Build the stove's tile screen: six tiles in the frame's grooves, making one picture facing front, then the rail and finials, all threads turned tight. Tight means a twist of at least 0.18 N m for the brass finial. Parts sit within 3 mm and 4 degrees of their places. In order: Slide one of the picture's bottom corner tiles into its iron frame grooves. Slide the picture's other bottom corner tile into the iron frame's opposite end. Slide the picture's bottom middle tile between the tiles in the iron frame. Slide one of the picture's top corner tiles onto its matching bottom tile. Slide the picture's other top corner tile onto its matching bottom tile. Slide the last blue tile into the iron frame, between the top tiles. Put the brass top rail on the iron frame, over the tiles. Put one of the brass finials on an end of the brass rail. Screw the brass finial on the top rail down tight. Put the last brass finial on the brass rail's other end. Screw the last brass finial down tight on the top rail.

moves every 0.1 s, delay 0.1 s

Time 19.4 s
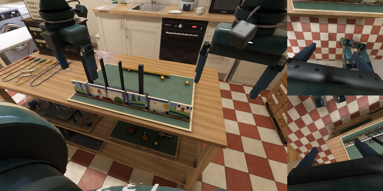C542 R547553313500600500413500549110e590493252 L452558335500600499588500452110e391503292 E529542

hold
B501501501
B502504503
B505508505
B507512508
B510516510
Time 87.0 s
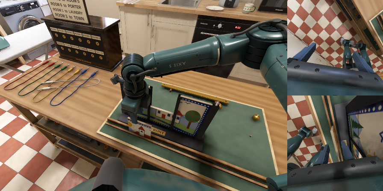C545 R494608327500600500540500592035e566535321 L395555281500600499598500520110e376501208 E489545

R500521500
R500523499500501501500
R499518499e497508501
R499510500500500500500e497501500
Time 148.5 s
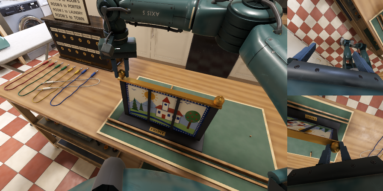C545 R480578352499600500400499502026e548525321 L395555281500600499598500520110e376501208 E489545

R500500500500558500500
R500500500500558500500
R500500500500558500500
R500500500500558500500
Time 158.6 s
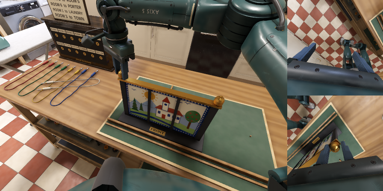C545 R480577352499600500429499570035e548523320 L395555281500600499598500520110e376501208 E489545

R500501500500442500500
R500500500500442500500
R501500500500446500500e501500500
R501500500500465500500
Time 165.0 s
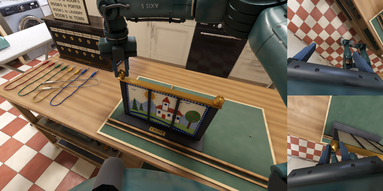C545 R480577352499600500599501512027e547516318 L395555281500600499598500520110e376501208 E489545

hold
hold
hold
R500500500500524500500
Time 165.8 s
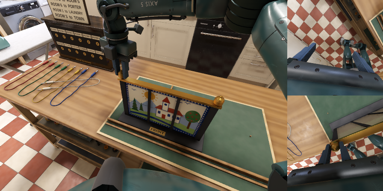C545 R480577352499600500582501442026e546513317 L395555281500600499598500520110e376501209 E489545

hold
R500500500500524500500
R501500500500545500500
R501500500500535500500
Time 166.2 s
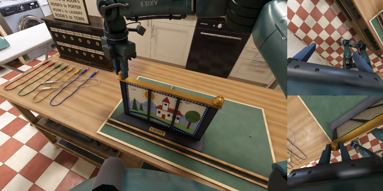C545 R480577352499600501566501425026e546513317 L395555281500600499598500520110e376501208 E489545

hold
hold
hold
R500500500500524500500
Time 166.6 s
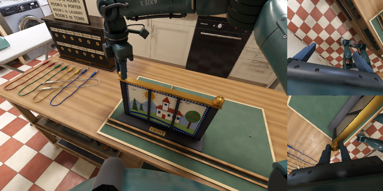C545 R480577352499600501549501413026e546511316 L395555281500600499598500520110e376501208 E489545

R501500500500545500500
R501500500499534500500
R501500500499513500500
hold
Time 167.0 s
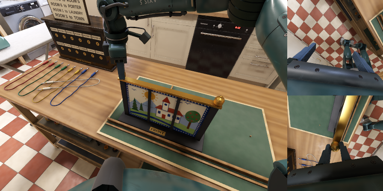C545 R480577352499600500509501400026e545510316 L395555281500600499598500520110e376501209 E489545

hold
R501500500500491500510e498497499
R501499500500480500509
R499499500500463500500
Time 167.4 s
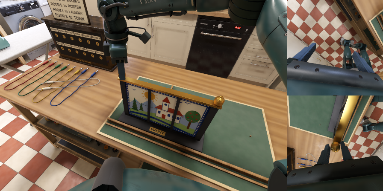C545 R481577352499600501517501401035e545509315 L395555281500600499598500520110e376501208 E489545

R499500500500449499500
R500500500500442500500
R500500500500440500500
R500500500500440500500
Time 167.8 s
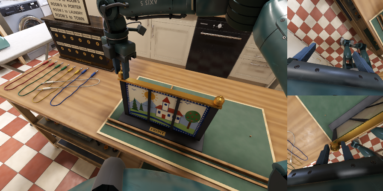C545 R481577352499600500579501438035e546512317 L395555281500600499598500520110e376501208 E489545

R499500500500440500500
R499500500500440500500
R500500500500444500500
R500500500500465500500
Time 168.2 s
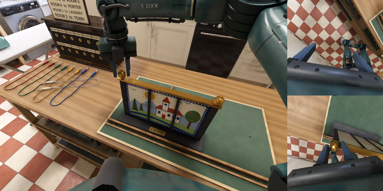C545 R480577352499600500598501521035e547516318 L395555281500600499598500520110e376501208 E489545

R500500500500487500500
hold
hold
R500500500500509500465
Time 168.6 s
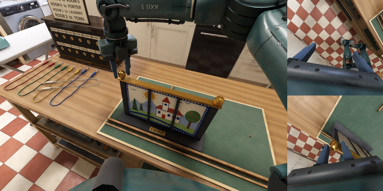C545 R480577352499600500591501541035e547518319 L395555281500600499598500520110e376501209 E489545

R500500500500520500500
R500500500500537500500
R500501500500547500500e498491497
R500501500500534500500
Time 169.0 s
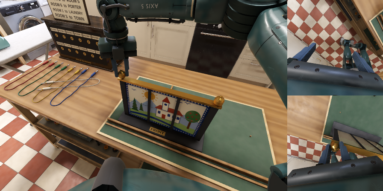C545 R480577352499600500600501503026e547517319 L395555281500600499598500520110e376501209 E489545

hold
hold
hold
R500500500500524500500
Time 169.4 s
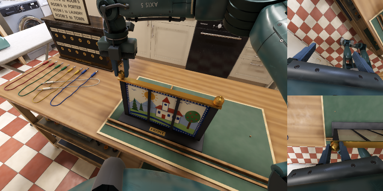C545 R480577352499600500598501483026e546515318 L395556281500600499598500520110e376501209 E489545

R500501500500544500500
R500500500500534500500
R500500500500513500500
hold
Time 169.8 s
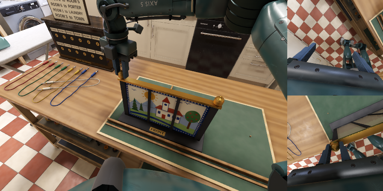C545 R480577352499600500582501443026e546513317 L395556281500600499598500520110e376501209 E489545

hold
R500500500500525500500
R500500500500545500500
R500500500500534500500
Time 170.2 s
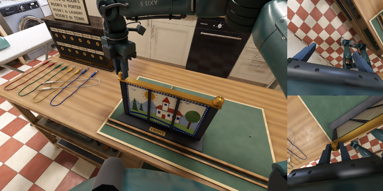C545 R480577352499600500566501425026e546513317 L395556281500600499598500520110e376501209 E489545

R500500500500513500500
hold
hold
R500500500500524500500
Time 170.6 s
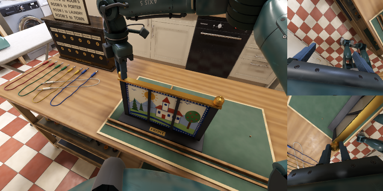C545 R480577352499600501550501413026e546511316 L395556281500600499598500520110e376501209 E489545

R500500500500544500500
R500500500500534500500
R500500500500513500500
hold
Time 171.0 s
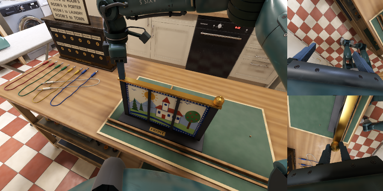C545 R480577352499600501510501400026e545510316 L395556281500600499598500520110e376501209 E489545

hold
R500500500500491500510
R500499500500480500509
R500499500500463500500
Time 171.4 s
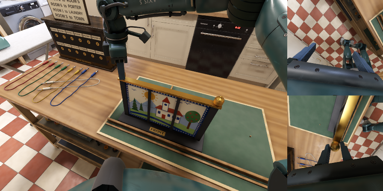C545 R480577352499600501518501402034e545510316 L395556281500600499598500520110e376501209 E489545

R500500500500449500500
R500501500500443500500
R500500500500441500500e501505502
R500500500500440500500
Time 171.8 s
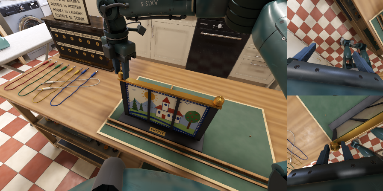C545 R480577352499600500579501439035e546513317 L395556281500600499598500520110e376501208 E489545

R499500500500440500500
R500500501500441500500
R500500500500445500500
R500500500500465500500
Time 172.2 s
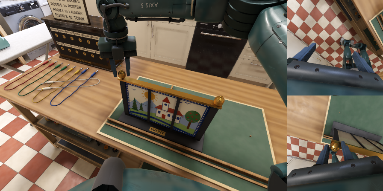C545 R480577352499600500598501520035e547516318 L395555281500600499598500520110e376501208 E489545

R500500500500486500500
R500500500
hold
R500500500500502500465
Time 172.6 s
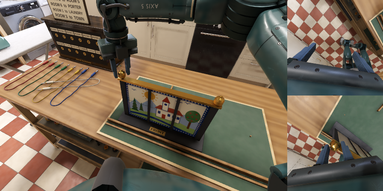C545 R480577352499600500591501541035e547517319 L395555281500600499598500520110e376501208 E489545

R500500500500509500500
R500500500500520500500
R500500500500536500500
R500500500500547500500
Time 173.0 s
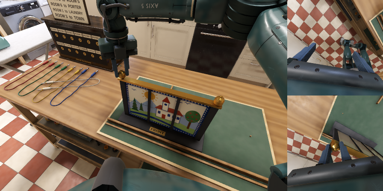C545 R480577352499600500598501521026e547517319 L395555281500600499598500520110e376501209 E489545

R500500500500534500500
hold
hold
hold
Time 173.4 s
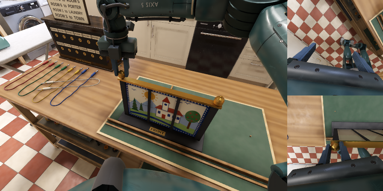C545 R480577352499600500598501483026e547515318 L395555281500600499598500520110e376501209 E489545

R500500500500524500500
R500500500500545500500
R500500500500535500500
hold
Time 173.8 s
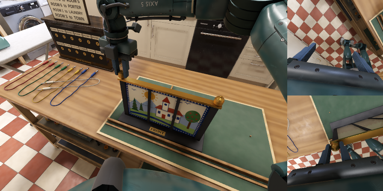C545 R480577352499600500585501447027e547514318 L395555281500600499598500520110e376501209 E489545

hold
hold
R500500500500512500500e498495498
R500500500500522500500
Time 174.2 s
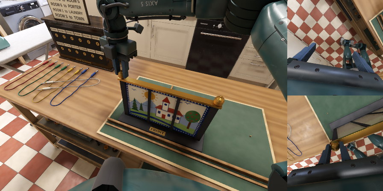C545 R480577352499600500581501442026e546514317 L395555281500600499598500520110e376501209 E489545

R500500500500517500500
hold
R500500500500502500500
hold
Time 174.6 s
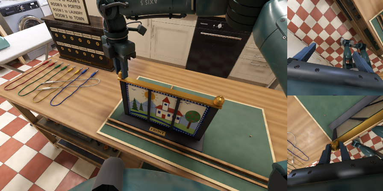C545 R480577352499600500569501428026e546512317 L395555281500600499598500520110e376501208 E489545

R500500500500501500534
R500499500
R500498500
R500497500
R500497500
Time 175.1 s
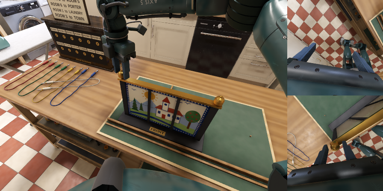C545 R480576352499600500568501427047e546512317 L395555281500600499598500520110e376501208 E489545

R500492500
R500485500
R500474499
R501467496500500499500
